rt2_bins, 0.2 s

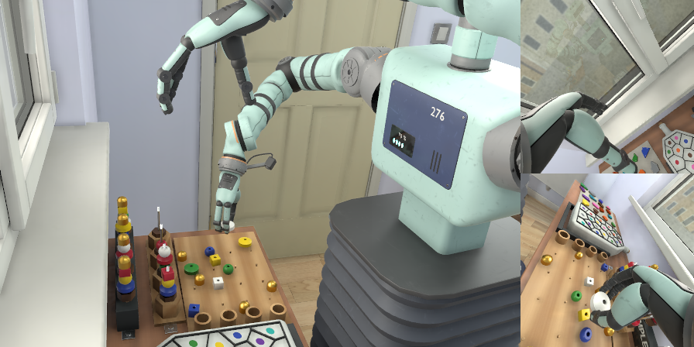R 327 -265 115, -1 0 -100, 65 76 0, 27, tips 13 19 104, 21 59 106, 5 58 105. L 482 82 530, 0 0 -100, -100 0 0, 81, tips 13 10 103, 18 -89 104, 3 -90 105. Base. Camera 637 590 705, -36 -82 -45, -93 37 8

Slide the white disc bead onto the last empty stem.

0 154 107 143 127 127 114 217 128 128 128 128 128 128 128 128 128 128 128 128 128 128 128 0 128 128 128 128 128 128 128 128 128 128 128 128
